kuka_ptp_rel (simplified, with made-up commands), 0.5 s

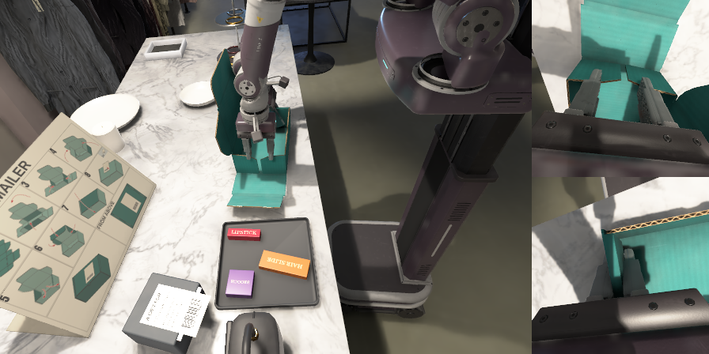R joints -13 71 20 61 6 51 10, 417 -88 29, -42 -1 -91, 1 100 -2, 13. L joints -7 49 26 89 1 16 -84, 452 138 88, 1 0 -100, 100 -1 1, 50. Torso joints 944. Base. Camera 325 761 663, 13 -68 -73, -99 -10 -8

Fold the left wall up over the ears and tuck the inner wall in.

R: PTP_REL {A1 0.21, A2 -0.18, A3 0.16, A4 0.22, A5 -0.10, A6 -0.22, A7 -0.14}
R: GRIP(0.0)
L: PTP_REL {A1 2.37, A2 -3.17, A3 0.12, A4 2.23, A5 -0.68, A6 0.83, A7 22.38}
L: GRIP(32.7)
